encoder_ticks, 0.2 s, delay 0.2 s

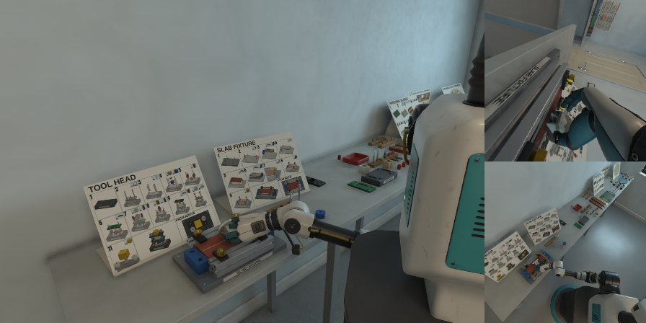R joints -7 12 108 24 -32 -86, 510 -292 99, 79 -44 -43, 49 87 1, 49, tips 15 15 124, 24 78 125, 7 79 125, -10 41 66, -21 39 59. Torso joints 461. Base. Camera 133 490 664, 37 -86 -35, -92 -38 -4
1972,2189,3281,2326,1686,1066,49,15,15,124,24,78,125,7,79,125,-10,41,66,-21,39,59,461,0,0,2048

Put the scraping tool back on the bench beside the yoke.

1962,2173,3212,2418,1857,872,49,16,15,124,23,79,125,7,79,126,-10,41,66,-21,39,59,461,0,0,2048
